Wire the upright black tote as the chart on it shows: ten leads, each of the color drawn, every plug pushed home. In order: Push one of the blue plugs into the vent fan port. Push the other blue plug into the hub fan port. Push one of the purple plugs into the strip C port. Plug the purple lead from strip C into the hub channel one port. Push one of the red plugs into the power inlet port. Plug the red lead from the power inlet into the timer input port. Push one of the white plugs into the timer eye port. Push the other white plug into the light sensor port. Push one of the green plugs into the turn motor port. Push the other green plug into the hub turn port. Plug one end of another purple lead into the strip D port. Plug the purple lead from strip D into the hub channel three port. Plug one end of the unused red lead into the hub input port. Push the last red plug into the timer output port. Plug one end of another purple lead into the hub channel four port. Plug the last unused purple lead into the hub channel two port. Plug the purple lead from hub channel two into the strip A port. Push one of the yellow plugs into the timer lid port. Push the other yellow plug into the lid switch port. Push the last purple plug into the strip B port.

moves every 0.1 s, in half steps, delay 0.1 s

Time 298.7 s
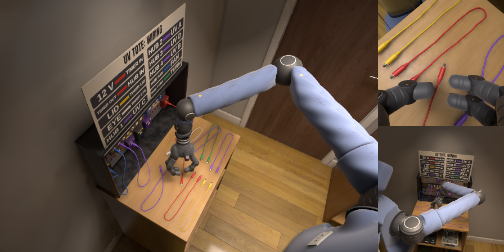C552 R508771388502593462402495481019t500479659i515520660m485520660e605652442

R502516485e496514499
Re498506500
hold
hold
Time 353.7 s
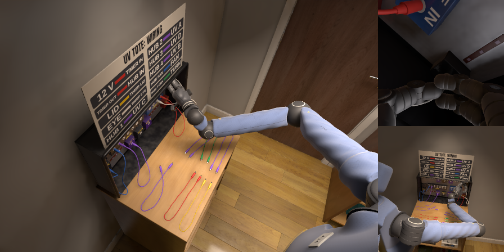C552 R490714491454495589445423467000t500490659i515499658m485503658e637706436

Re490448519
Re488448517
R486496503e488446517
Re487448516
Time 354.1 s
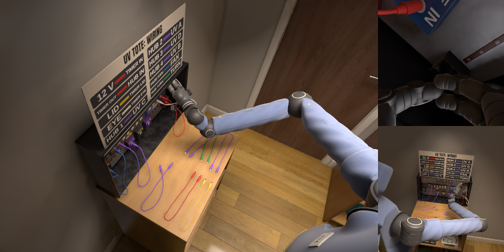C552 R490714491454495589445423467000t500490659i515499658m485503658e635695440

Re487450514
Re484452512
Re486450512
Re484452510
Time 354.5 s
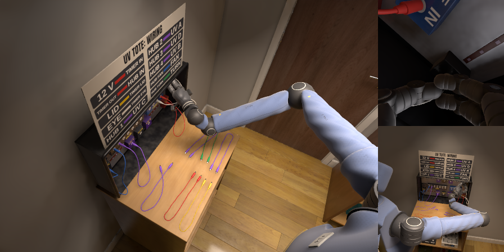C552 R490714491454495589445423467000t500490659i515499658m485503658e632684443

R486494501e482452509
Re484452508
Re483452506
R486494503e485454506
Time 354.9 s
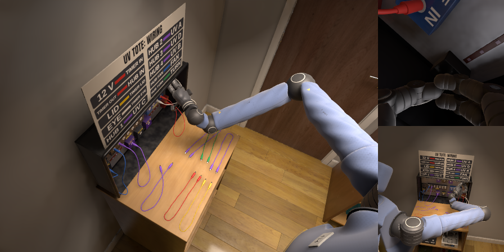C552 R490714491454495588445423467000t500490659i515499658m485503658e628672445

Re485456506
Re486458503
Re486460503
Re486458501
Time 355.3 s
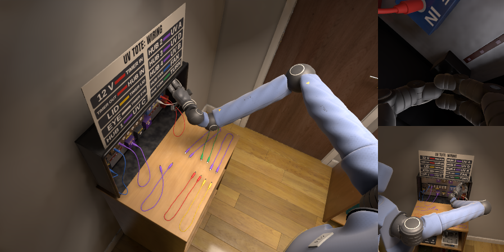C552 R490714491454495588445423467000t500490659i515499658m485503658e623661445

Re488462501
R488494501t500511494i500497498m500494498e492470500
R490494500t500504496i500505500m500501500e498480500
R494494500t500494499i500514501m500512501e504488501
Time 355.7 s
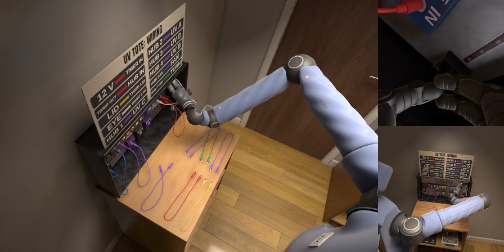C552 R490714491454495588445423467000t500490659i515499658m485503658e618651445

R495494497t500489500i500518502m500515502e511500501
R500494494t500488501i500515502m500518504e513504501
R512496489t500491501i500510501e511502501
R522494480502500500500t500497500m500505501e502498501
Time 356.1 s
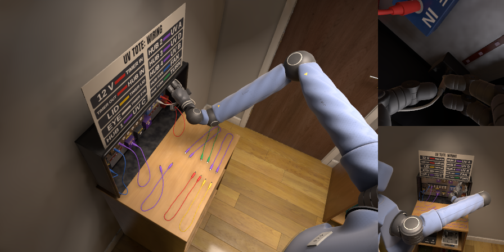C552 R489714491453496588445423467013t500481658i515516660m485516659e617647445

R529496466i500502500m500501500e483482496
R537494450498500499500t500501500m500499500e484466496
R547494433490498494500
R550498428485496489500
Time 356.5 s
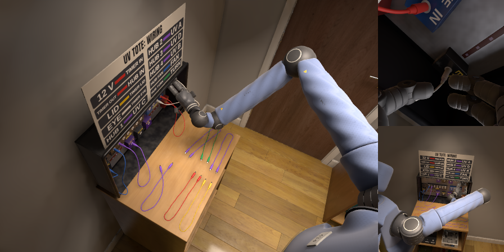C552 R495714485453496588445423467020t500478658i515520660m485521660e614640444

R538498447483496490500e625536520
R525502467485496491500e634568518
R517502477486494493500e637584511
R513504476485494491500
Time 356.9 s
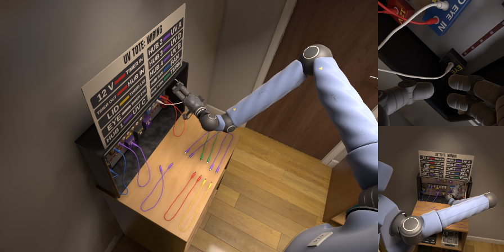C552 R503714474451509586440424474019t500478658i515520660m485520660e632643447

R515498478485494491500
R517500475485492491500
R519498479485492491500e599588486
R517500479486492493500e578576483
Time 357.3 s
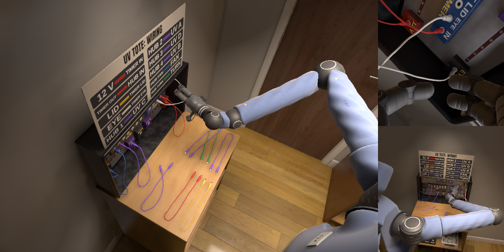C552 R505715470449521583436426480019t500478658i515520660m485520660e655661447

R514502482486492493500e559574481
R513506486485494491500e541572482
R514504488485494491500e527556485
R513504486485494491500e511544487
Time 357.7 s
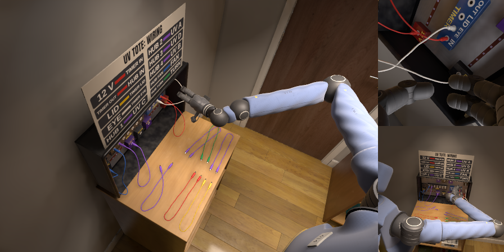C552 R508716467447532578433427484019t500478658i515520660m485520660e667675443

R513504484487496491500e500540492
R513504484487496491500
R511504485485496489500
R513504484483496488500e483490506
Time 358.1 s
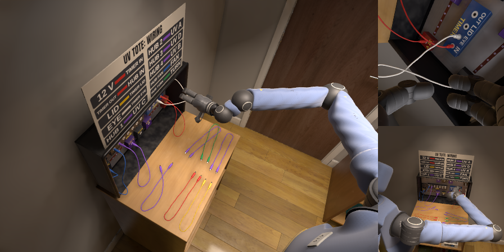C552 R511718464446542573430430488019t500478658i515520660m485520660e668683442

R517512477473492482500e481464513
R526518471463488476500e485454514
R533524465455484470500e486470510
R535528460446482466500e481478507
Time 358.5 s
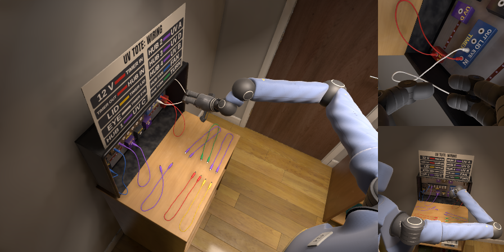C552 R516722459447560559423437495019t500478658i515520660m485520660e665679443

R539532457439478464500e479468507
R538534455437476462500e484442512
R540536453439476464500e479424514
R540536453440478466500e470420514
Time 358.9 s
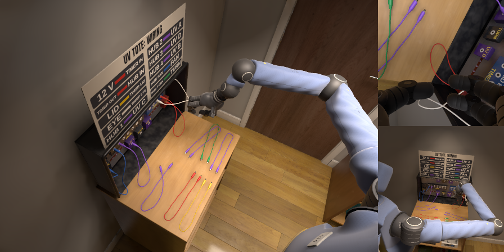C552 R524730450459589521410458504019t500478658i515520660m485520660e663671445

R540538453442478467500e465436509
R540538455450480471500e462450505
R534536456459484477500e466458502
R528530464471488484500e472468503
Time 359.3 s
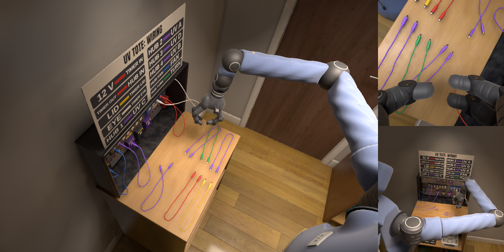C552 R534739439481596479402481502019t500478658i515520660m485520660e657657447

R519518477481492490500e484478502
R509506487e488486503
hold
hold
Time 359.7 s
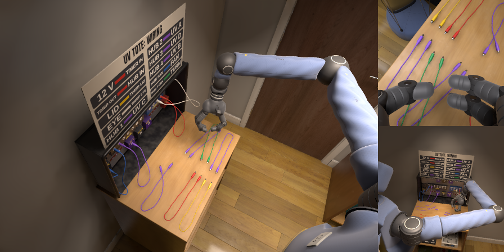C552 R539745434490593464401489499019t500478658i515520660m485520660e653652447

hold
hold
R497518488e494498501
R495544479e490492502
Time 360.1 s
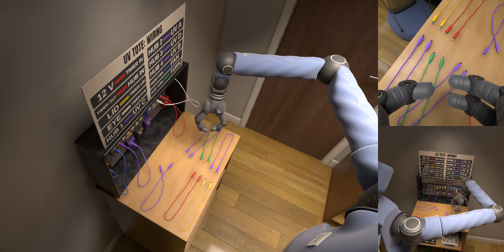C552 R539744434490593464401489499019t500478658i515520660m485520660e653652447

R491574465500498500500
R491598457502496501500e478518503
R490608453502496501500e475526500
R489602455500496502500
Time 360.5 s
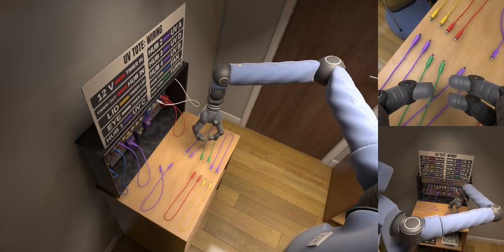C552 R537760427491593464401489497019t500478658i515520660m485520660e649653448

R493578463
R498550476
R499520486
hold
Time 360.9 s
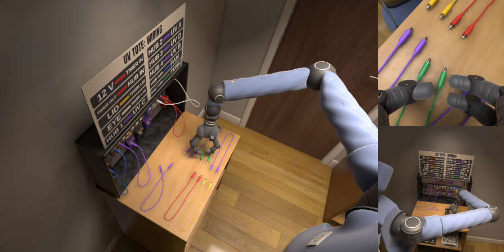C552 R535777420491593463401489495019t500478658i515520660m485520660e645661447

hold
R500498498
hold
R500502498500498500500
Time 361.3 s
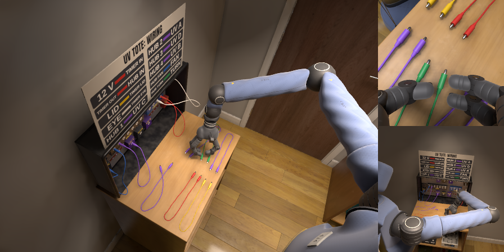C552 R535778420491593464401488495019t500478658i515520660m485520660e645662447

R500506498502496500500
R500508498
R500508498
R501508498
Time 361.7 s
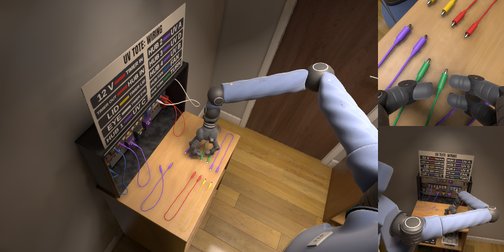C552 R535780420492593464401489493019t500478658i515520660m485520660e644662447

R501506498
R500506498
R500508498
R499508496
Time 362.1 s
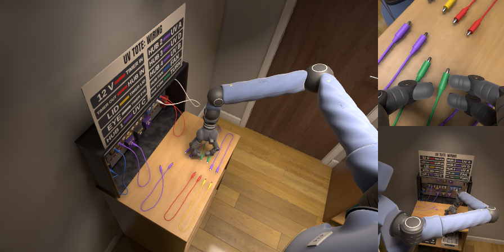C552 R535782420492593464401489493019t500478658i515520660m485520660e644663447

R500496498
R501496498
hold
hold
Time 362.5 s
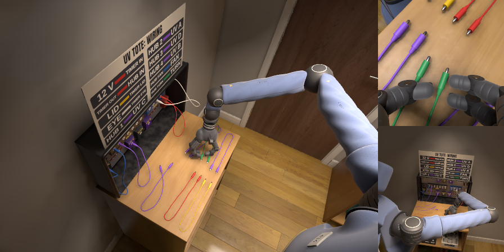C552 R535782420492593464401488493019t500478658i515520660m485520660e644664447

hold
hold
Rt500502500i500498500m500498500
Rt500505500i500495500m500495500
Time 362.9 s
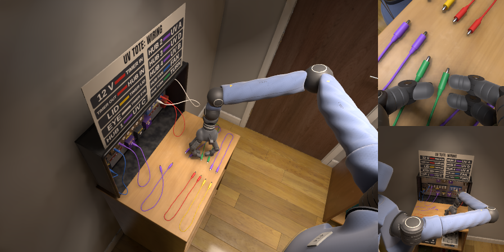C552 R535782420492593464401488493019t500478658i515520660m485520660e644664447

hold
Rt500504500i500495500m500496500
Rt500503500i500495500m500496500
Rt500503500i500495500m500496500
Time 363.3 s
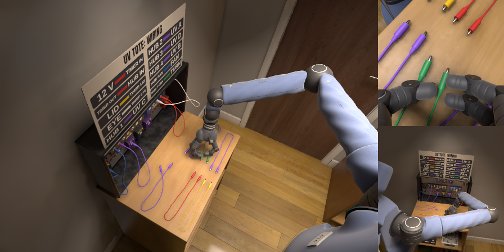C552 R535782420492593464401488493010t500483658i515515660m485516659e644664447

Rt500504500i500501500m500496501
Rt500504500m500496501
Rt500499500m500496501
Ri500501500m500495500
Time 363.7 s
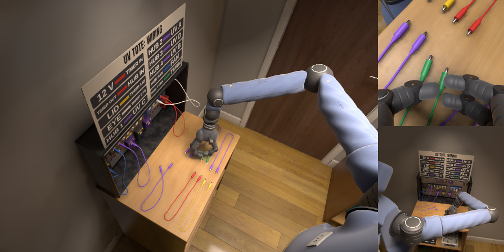C552 R535782420492593464401488493003t500487659i515514660m485511660e644664447

Rm500495500
Rm500495500
R501498498m500496501
Rt500502499i500499500m500501500
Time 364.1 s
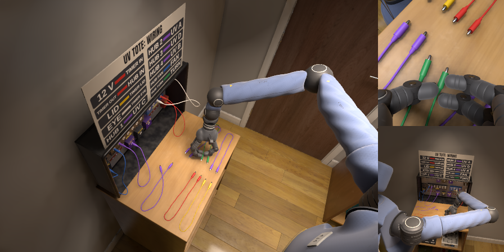C552 R535782420492593464401488493003t500485659i515514660m485507659e644664447

Rt500507497i500496498m500498498
Rt500510495i500493497m500495497
Rm500495497
Rt500505497i500496499m500496498
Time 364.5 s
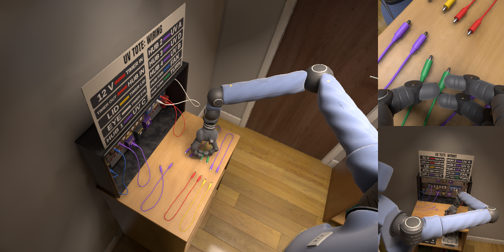C552 R535782420492593464401489493000t500487658i515513659m485505659e644664447

R499498496t500505497i500498500m500495498
Rt500504498i500500501m500496499
Rt500503498
Rt500504498
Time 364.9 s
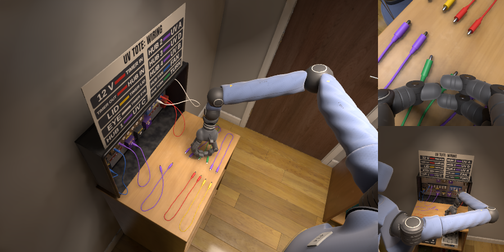C552 R535782420492593464401489493000t500489658i515508658m485505659e644664447

R500492498t500506497i500499500m500495498
R500484498t500507496i500498499m500494497
R500474498t500505497i500499500m500495498
R501464498t500504498
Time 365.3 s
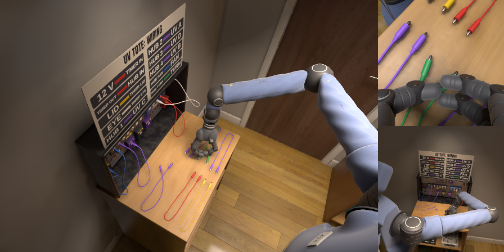C552 R535781420492593464401489493000t500489658i515508658m485505659e644663447

R501456498
R499452496
R499464496
hold
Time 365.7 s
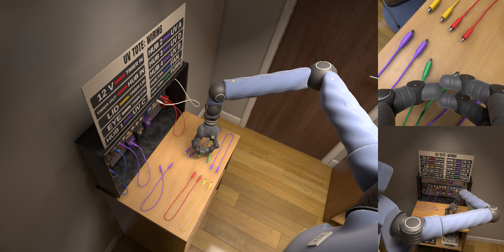C552 R535773420491593464401488493000t500489658i515507658m485505660e646660447

hold
hold
R496474491
R490448484500502502500e502476501
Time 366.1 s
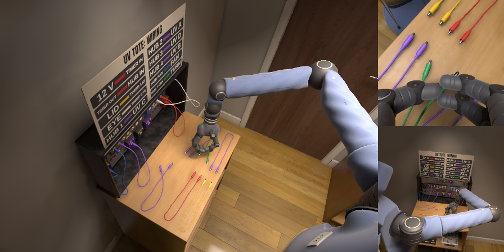C552 R535771420492593464401488493000t500489658i515507658m485505660e646659447

R484418479501504506500t500505497
R483400473502506508500t500504497m500495498
R480386470503510512500t500505497
R478380468503512514500m500494498e537460499
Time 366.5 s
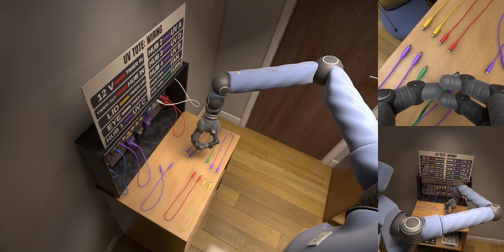C552 R532756417487593466401485496000t500489658i515507658m485505660e649652448

R475378467504514516500t500503498i500501501m500496499e536456497
R472378462502514516500
R469382456502514518500
R465388449503516520500
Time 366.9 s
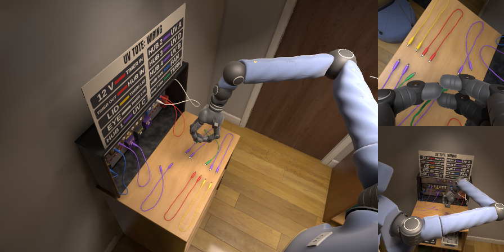C552 R527730410473592471404474505000t500489659i515508658m485505660e656643447

R460388446503516522500e513472495
R459392444503516520500e508470498
R457392443503516520500e500468498
R457394443501516522500e495470495
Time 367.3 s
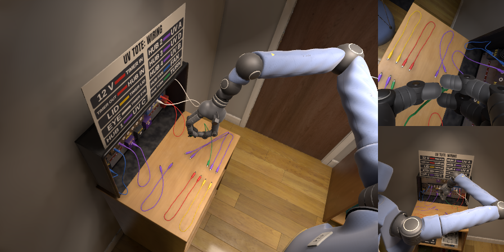C552 R518706400457588478410460516000t500489659i515508659m485505660e658637446

R457390443501516522500
R459390442501514520500
R457392445500514518500
R457392445500512518500e467454492
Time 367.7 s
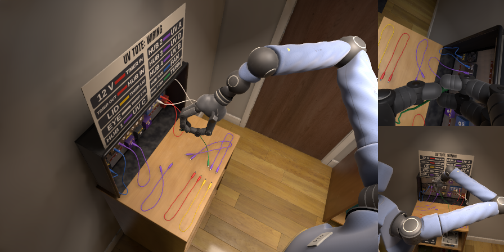C552 R509683388442580485419447525000t500489659i515508659m485505660e654628446

R457392443502510516500e463446491
R457392443501508514500e455442486
R460400446500506510500e453446485
R464410455e457448484
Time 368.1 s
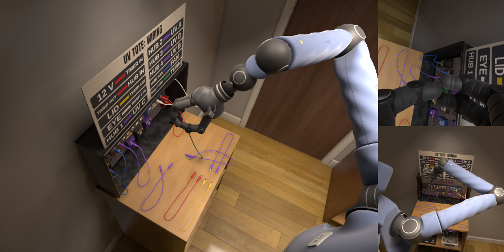C552 R500663378433574490427438531000t500489659i515508659m485505660e643616443

R473432466e468460487
R484454475
R492474485
hold
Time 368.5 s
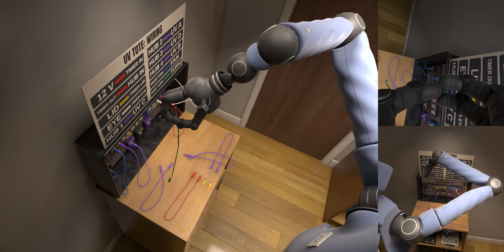C552 R493645370431572492430436532000t500489659i515508659m485505660e635605440

hold
hold
R499498494
hold
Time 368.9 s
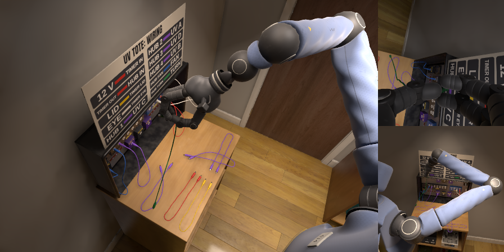C552 R493644370431572492430436532000t500489659i515508659m485505660e634605440

R499498494
R498498492
hold
hold
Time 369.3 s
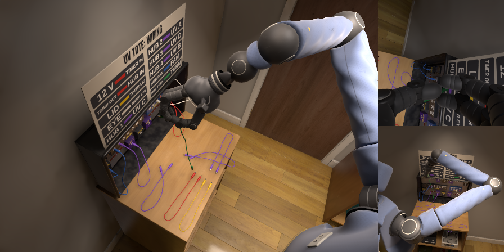C552 R492644369431572492430436532000t500489659i515508659m485505660e634605440

hold
hold
hold
hold
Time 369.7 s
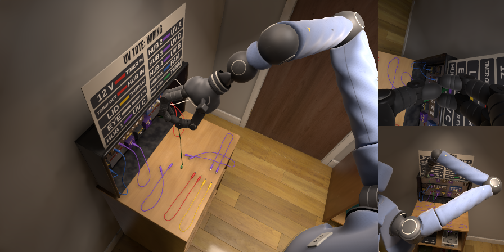C552 R492644369431572492430436532000t500489659i515508659m485505660e633605440

hold
hold
R501522496500502500500
R501548496500504500500
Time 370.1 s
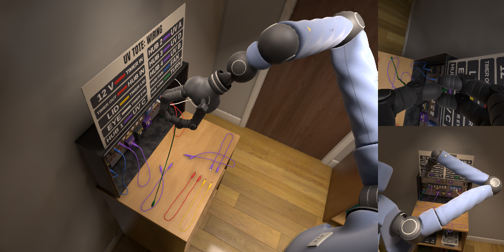C552 R492644369431572492430436532000t500489659i515508659m485505660e633605440

R500576498498506499500
R498592500496510499500e500554515
R498608507494514500500e502564516
R498614515492518500500e506570517
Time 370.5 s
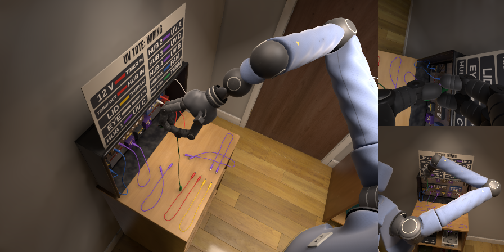C552 R492659369431572494431437536000t500489659i515508659m485505660e632613442

R498612532491520498500
R495606547491522498500
R494604557489524499500
R492600558490524500500e523574511
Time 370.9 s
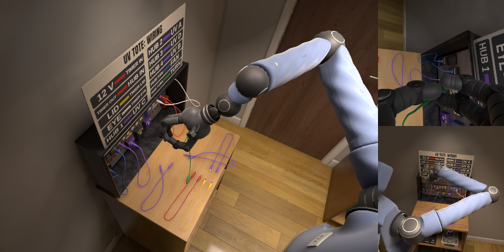C552 R491684377431573499437441550000t500489659i515508659m485505660e632628445

R492598558490524500500e525570508
R492600560490526500500e522572507
R492602560490526500500e522576507
R490600558490526500500e523574502
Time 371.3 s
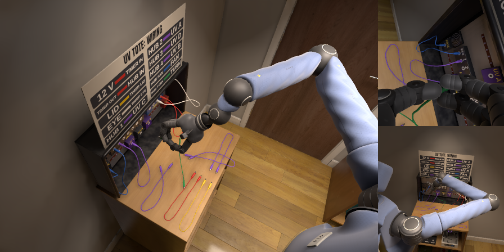C552 R490706390432573505447446566000t500489659i515508659m485505660e636643447

R492600560490526502500e525572502
R492602560490526502500e525574500
R492602560490526502500e522574499
R488596561491524504500e519562495
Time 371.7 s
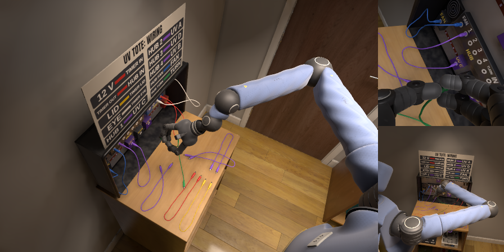C552 R488729404434574512461452579000t500489659i515508659m485505660e639658447

R480598561493522504500
R468592562493520504500
R447580559493516504500e475558490
R430570557495514503500e454548489
